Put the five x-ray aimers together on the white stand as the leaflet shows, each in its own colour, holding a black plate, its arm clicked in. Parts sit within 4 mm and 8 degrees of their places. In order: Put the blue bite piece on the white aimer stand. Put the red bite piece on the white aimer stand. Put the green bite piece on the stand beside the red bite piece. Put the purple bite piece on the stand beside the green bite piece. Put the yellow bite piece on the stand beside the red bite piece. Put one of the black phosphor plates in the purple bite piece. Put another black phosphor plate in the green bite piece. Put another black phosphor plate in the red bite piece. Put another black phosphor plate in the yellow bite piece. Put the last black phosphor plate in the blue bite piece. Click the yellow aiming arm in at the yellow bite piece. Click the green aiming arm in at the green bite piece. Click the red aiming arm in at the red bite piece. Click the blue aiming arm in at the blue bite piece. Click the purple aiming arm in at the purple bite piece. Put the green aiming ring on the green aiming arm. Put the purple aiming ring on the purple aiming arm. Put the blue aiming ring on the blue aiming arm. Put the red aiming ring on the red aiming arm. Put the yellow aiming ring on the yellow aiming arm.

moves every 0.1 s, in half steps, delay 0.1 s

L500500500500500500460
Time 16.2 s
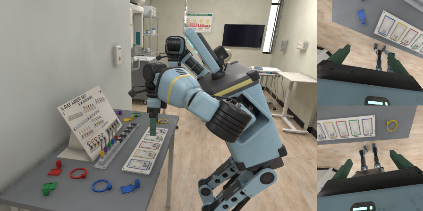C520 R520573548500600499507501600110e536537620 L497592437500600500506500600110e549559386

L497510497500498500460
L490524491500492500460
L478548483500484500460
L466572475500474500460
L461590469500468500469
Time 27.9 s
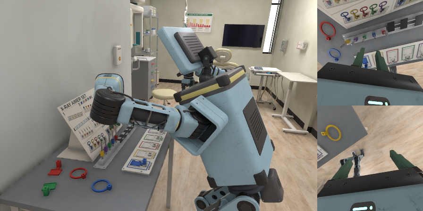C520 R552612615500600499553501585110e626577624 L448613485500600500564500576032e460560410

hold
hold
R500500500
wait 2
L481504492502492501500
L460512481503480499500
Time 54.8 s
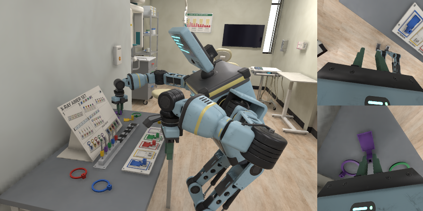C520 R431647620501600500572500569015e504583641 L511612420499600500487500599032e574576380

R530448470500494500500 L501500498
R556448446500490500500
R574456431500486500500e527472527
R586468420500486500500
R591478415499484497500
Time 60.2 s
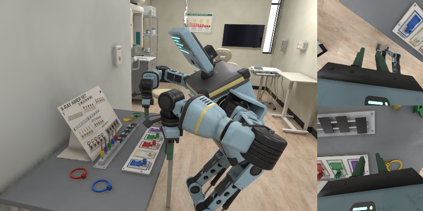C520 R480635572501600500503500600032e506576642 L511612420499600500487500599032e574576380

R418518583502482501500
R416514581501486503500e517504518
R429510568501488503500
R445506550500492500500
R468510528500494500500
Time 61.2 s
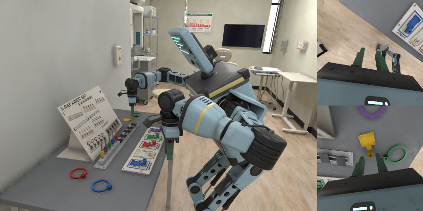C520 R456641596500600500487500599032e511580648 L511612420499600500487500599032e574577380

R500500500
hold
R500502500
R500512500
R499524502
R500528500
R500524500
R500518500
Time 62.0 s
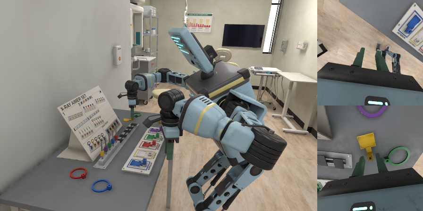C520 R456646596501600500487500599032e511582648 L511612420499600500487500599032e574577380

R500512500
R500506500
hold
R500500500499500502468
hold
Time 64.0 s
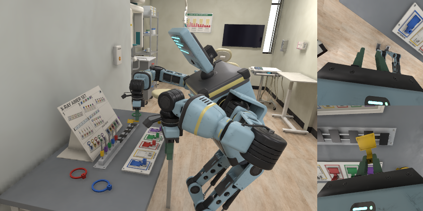C520 R470632551500600501500499600015e495574626 L511612420499600500487500599032e574576380

R537492382500514500500e468488402
R537492382499514502500e474484394
R537494382497514501500e483488394
R537498382498512499500e489498388
R537500382500510500500e497500382
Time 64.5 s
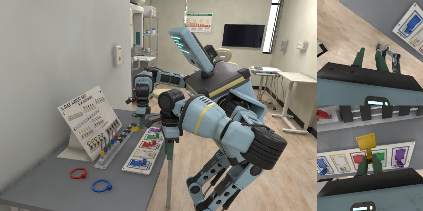C520 R480630515500600501514499599015e486571590 L511612420499600500487500599032e574576380

R536508383500508500500e506502387
R536514383497508501500
R533530393497508501500
R526542408499506502500
R516544442500504500500
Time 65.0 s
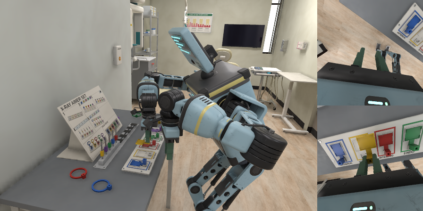C520 R489635487500600501521499598015e489573565 L511612420499600500487500599032e574576380

R505538476
R499522497
R499510502
hold
hold
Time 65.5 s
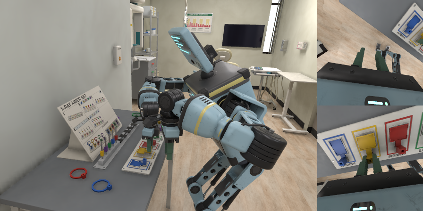C520 R490642482500600501523499597015e491578557 L511612420499600500487500599032e574576380

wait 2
R498502499
R498506499497502501500
R500512500e499498504
R499514502500500500500
R500510500
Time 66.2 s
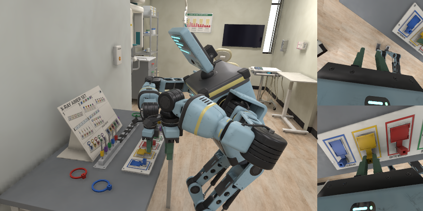C520 R490644482499600500523500597015e491579557 L511612420499600500487500599032e574576380

R501510498
R500508500
R500504500
hold
hold
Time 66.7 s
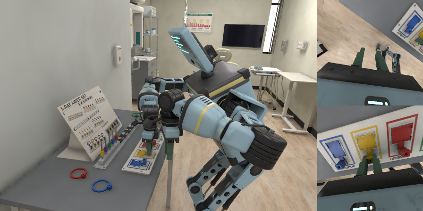C520 R490646482499600500523500597015e491580557 L511612420499600500487500599032e574576380

R500500500500500500517
hold
hold
hold
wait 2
R500482500
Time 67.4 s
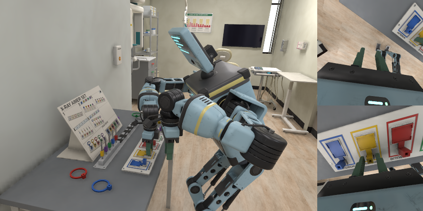C520 R490646482499600500523500597032e491580557 L511612420499600500487500599032e574576380

R499460504
R493440521
R486430546
R474446576e482466578
R465472600500500500506e481474601
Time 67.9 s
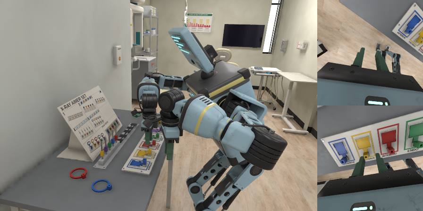C520 R488632489499600500523500597032e489573563 L511612420499600500487500599032e574576380

R463494612
R463510614501500498500
R463522614
R461522613e505508604
R463520612
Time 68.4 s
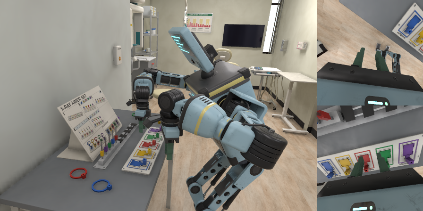C520 R478633520500600500523501597038e486572593 L511612420499600500487500599032e574576380

R463516612
R461516612
R461518613e531510589
R461522612e536510587
R463522606e536514574 Le500498500
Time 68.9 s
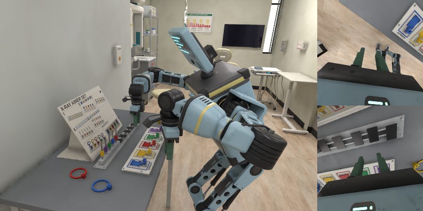C520 R467638551500600500523500597038e492575620 L511612420499600500487500599032e574576380

R471522587e532512558
R478518564
R487522536
R494518513
R499512502
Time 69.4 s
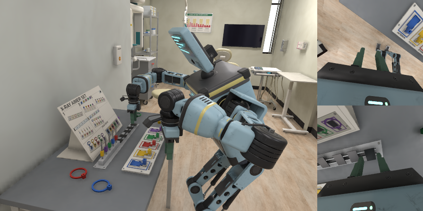C520 R461644569500600500523500597038e499579635 L511612420499600500487500599032e574576380

R500506500
hold
hold
hold
R501508498
R500516500
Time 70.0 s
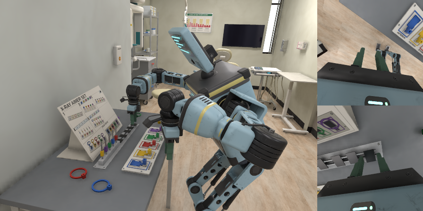C520 R461646569500600500523500597038e499580635 L511612420499600500487500599032e574576380

R498516499
R498510499
R500506500
hold
R502502501501500498488
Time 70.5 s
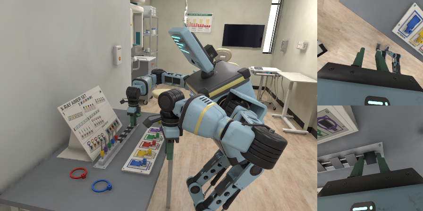C520 R461648569500600500523500597038e499581634 L511612420499600500487500599032e574576380

hold
R499504502500500500500
hold
R500502500500500500494
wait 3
R502494501
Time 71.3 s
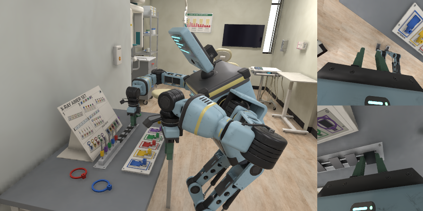C520 R461648569500600500523500597030e499581634 L511612420499600500487500599032e574576380

R507486498
R526482485
R551482472
R574482458e495486490
R591484451e491484482
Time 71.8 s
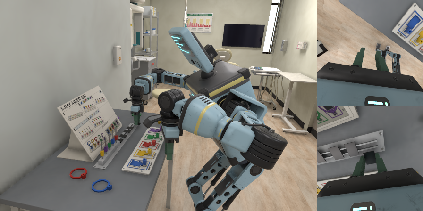C520 R469644565500600500523500597030e499580634 L511612420499600500487500599032e574576380

R596494448e486492477
R591504449e482496471
R576508458
R555506471
R531508482
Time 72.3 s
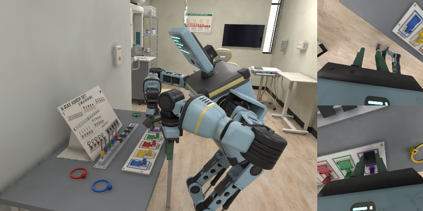C520 R493644551500600500523500597030e495578626 L511612420499600500487500599032e574576380

R511510493
R501510498
R500506500
R500502500500498500500
hold
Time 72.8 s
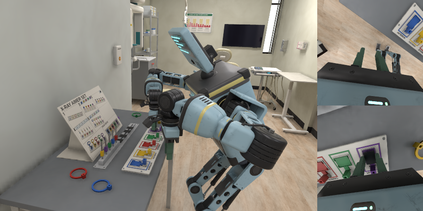C520 R495646550500600500523500597030e494579625 L511612420499600500487500599032e574576380

hold
R500504500
R500508500
R498508499
R498506499
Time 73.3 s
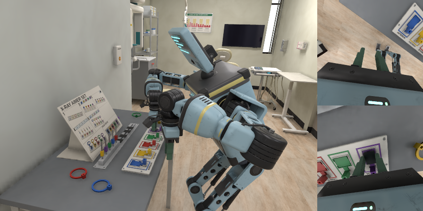C520 R495647550500600500522500598030e494579625 L511612420499600500487500599032e574576380

hold
hold
hold
R502500501
hold
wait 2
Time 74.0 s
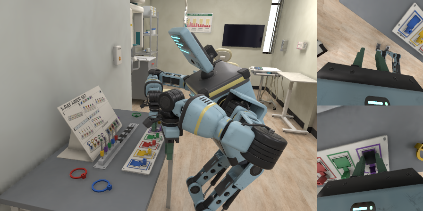C520 R495648550500600500522500598030e494580625 L511612420499600500487500599032e574576380

R500500500500500500510
R500500500500500500507
hold
hold
hold
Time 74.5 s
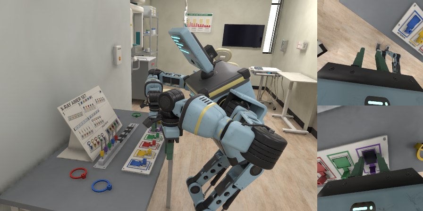C520 R495648550500600500522500598037e494580625 L511612420499600500487500599032e574576380

hold
R500490500
R494480500
R472480504
R445488510
R414492513
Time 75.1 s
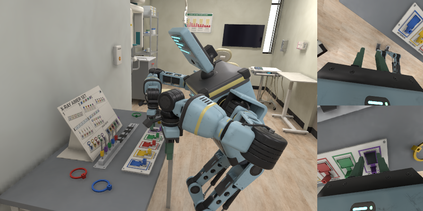C520 R491644551500600500522500598037e494578626 L511612420499600500487500599032e574576380

R393492515e500494500
R388494518500502500500e496496492
R394498517e492502485
R414500513e491506482
R439502508e493500483
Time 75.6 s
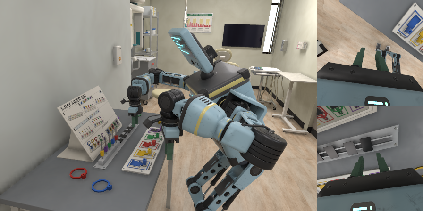C520 R463643555501600500523500597037e494578625 L511612420499600500487500599032e574576380

R470510503e495506490
R491514501e497504495
R499514502e500504500
R498504499e500502500
hold
